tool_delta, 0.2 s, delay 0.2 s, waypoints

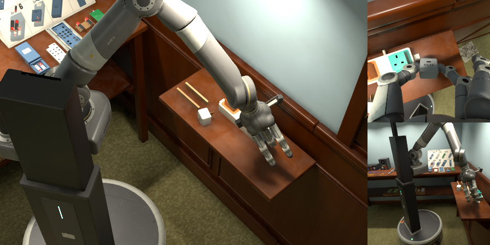R 291 1543 1123, 41 91 12, 33 -2 -94, 38, tips 0 -32 175, 30 108 170, 0 30 178, -30 107 169. Base. Camera 1652, 1 80 60, 100 -1 0

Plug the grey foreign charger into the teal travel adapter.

R502489492503515495486t500538482i500492505m500443467r500493504 B500500500
